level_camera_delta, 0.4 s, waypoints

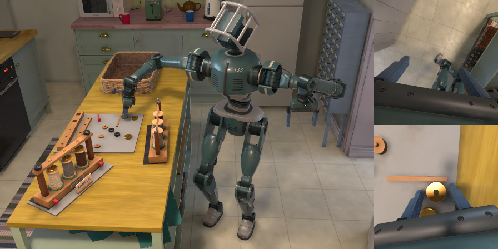R -396 1152 2028, -25 97 -5, -19 0 98, 57. L 504 960 1570, 1 100 -1, -100 1 -2, 110. Base. Camera 1179, -1 52 86, 100 3 0

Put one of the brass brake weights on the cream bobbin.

R500503501500500500500 L500500500 B500500500
